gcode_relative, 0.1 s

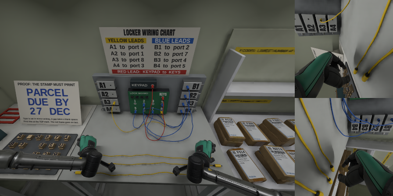R 371 -305 48, 1 -77 -64, 100 -3 5, 12, tips 15 28 124, 15 66 125, 7 43 74, -10 40 66, -22 39 59. L 399 326 49, 8 77 -64, -100 5 -6, 12, tips 15 -28 125, 16 -66 126, 6 -44 74, -10 -41 66, -21 -39 59. Base. Head 0 36. Camera 112 0 610, 78 0 -63, 0 -100 0

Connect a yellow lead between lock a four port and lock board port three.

T1 G91 G1 X-0.6 Y0.8 Z-2.1
T2 G91 G1 X0.1 Y-0.1 Z-2.3 A0.0 B0.0 C0.0 S12.0
